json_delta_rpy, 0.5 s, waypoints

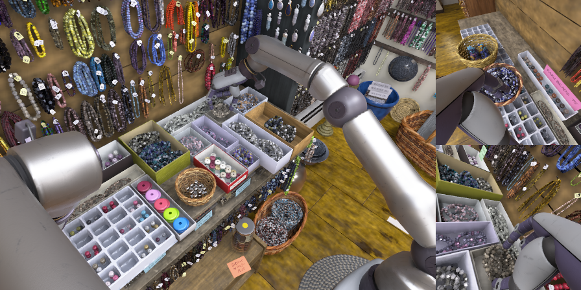R 725 -260 82, 7 0 -100, 75 65 6, 25, tips 16 16 137, 25 84 138, 6 32 82, -11 29 72. L 558 339 256, 42 -36 -83, -12 -93 34, 106, tips 17 12 136, 28 -115 137, 5 -116 138, -18 -116 134. Camera 186 335 725, 47 -51 -72, -70 -71 5

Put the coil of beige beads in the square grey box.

{"right": {"position": {"x": -0.5, "y": -0.3, "z": -12.3}, "rotation": {"roll": -1.3, "pitch": 0.9, "yaw": 0.0}, "grip": 0.10, "thumb": {"thumb_x": 1.3, "thumb_y": 7.2, "thumb_z": -0.4}, "index": {"index_x": -0.4, "index_y": -6.5, "index_z": -0.8}, "middle": {"middle_x": 0.0, "middle_y": 0.0, "middle_z": 0.7}, "ring": {"ring_x": 0.1, "ring_y": 0.1, "ring_z": 0.0}}, "left": {"position": {"x": 0.0, "y": 0.1, "z": 0.0}}}
